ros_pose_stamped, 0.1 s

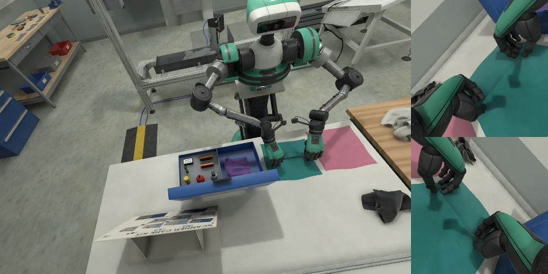R 496 -66 874, 0 -2 -100, 95 30 -1, 9, tips 15 35 124, 21 59 125, 4 58 125, -12 55 122, -27 57 109. L 500 98 874, 0 0 -100, -94 34 0, 10, tips 15 -35 124, 21 -59 125, 4 -60 125, -12 -55 122, -28 -57 109. Base. Camera 974 -364 1781, -62 -4 -78, 12 98 -14
right_pose: {position: {x: 0.4964, y: -0.0659, z: 0.8743}, orientation: {x: 0.590, y: 0.807, z: -0.009, w: 0.004}}
right_gripper: {position: 0.0086}
right_thumb: {thumb_x: 0.0153, thumb_y: 0.0351, thumb_z: 0.1236}
right_index: {index_x: 0.0206, index_y: 0.0592, index_z: 0.1245}
right_middle: {middle_x: 0.0040, middle_y: 0.0583, middle_z: 0.1250}
right_ring: {ring_x: -0.0124, ring_y: 0.0549, ring_z: 0.1217}
right_little: {little_x: -0.0274, little_y: 0.0568, little_z: 0.1093}
left_pose: {position: {x: 0.5002, y: 0.0975, z: 0.8743}, orientation: {x: -0.574, y: 0.819, z: -0.002, w: 0.002}}
left_gripper: {position: 0.0097}
left_thumb: {thumb_x: 0.0150, thumb_y: -0.0346, thumb_z: 0.1237}
left_index: {index_x: 0.0208, index_y: -0.0585, index_z: 0.1247}
left_middle: {middle_x: 0.0041, middle_y: -0.0599, middle_z: 0.1249}
left_ring: {ring_x: -0.0124, ring_y: -0.0554, ring_z: 0.1218}
left_little: {little_x: -0.0276, little_y: -0.0574, little_z: 0.1095}
base: {forward: 0.0000, left: 0.0000, turn_left: 0.000}

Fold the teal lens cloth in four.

right_pose: {position: {x: 0.4957, y: -0.0661, z: 0.8730}, orientation: {x: 0.590, y: 0.807, z: -0.032, w: -0.015}}
right_gripper: {position: 0.0112}
right_thumb: {thumb_x: 0.0153, thumb_y: 0.0336, thumb_z: 0.1240}
right_index: {index_x: 0.0206, index_y: 0.0602, index_z: 0.1246}
right_middle: {middle_x: 0.0040, middle_y: 0.0595, middle_z: 0.1251}
right_ring: {ring_x: -0.0124, ring_y: 0.0546, ring_z: 0.1217}
right_little: {little_x: -0.0271, little_y: 0.0567, little_z: 0.1093}
left_pose: {position: {x: 0.5004, y: 0.0977, z: 0.8720}, orientation: {x: -0.574, y: 0.819, z: 0.000, w: 0.000}}
left_gripper: {position: 0.0115}
left_thumb: {thumb_x: 0.0147, thumb_y: -0.0336, thumb_z: 0.1239}
left_index: {index_x: 0.0212, index_y: -0.0595, index_z: 0.1247}
left_middle: {middle_x: 0.0041, middle_y: -0.0605, middle_z: 0.1249}
left_ring: {ring_x: -0.0124, ring_y: -0.0546, ring_z: 0.1218}
left_little: {little_x: -0.0276, little_y: -0.0566, little_z: 0.1095}
base: {forward: 0.0001, left: 0.0000, turn_left: 0.000}
